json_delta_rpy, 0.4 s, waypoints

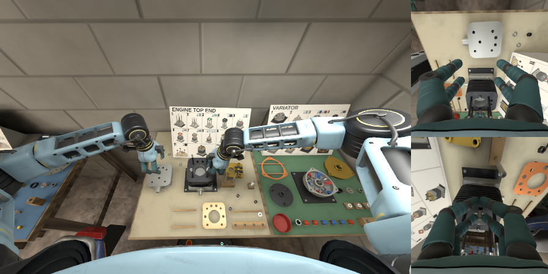R 403 -34 961, 6 26 -97, -99 -8 -8, 0, tips 19 -7 130, 19 7 129, -19 11 132, -19 -11 132. L 399 207 1005, -1 0 -100, 100 -1 -1, 57, tips 19 37 131, 19 -37 131, -19 -37 131, -19 36 131. Base. Head 0 52. Camera 129 1 1526, 62 0 -79, 0 -100 0

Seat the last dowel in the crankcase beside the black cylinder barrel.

{"right": {"position": {"x": 1.2, "y": -0.5, "z": -0.5}, "thumb": {"thumb_x": 0.0, "thumb_y": 1.1, "thumb_z": 0.4}, "index": {"index_x": 0.0, "index_y": -0.3, "index_z": 0.6}, "middle": {"middle_x": 0.0, "middle_y": -7.4, "middle_z": -3.1}, "ring": {"ring_x": 0.0, "ring_y": 6.5, "ring_z": -2.4}}, "left": {"position": {"x": 0.2, "y": -1.6, "z": -0.6}, "index": {"index_x": 0.0, "index_y": -0.8, "index_z": -0.6}, "middle": {"middle_x": 0.0, "middle_y": -0.8, "middle_z": -0.6}, "ring": {"ring_x": 0.0, "ring_y": 0.3, "ring_z": 0.0}}, "base": {"forward": 0.1, "left": 0.0, "turn_left": 0.0}}
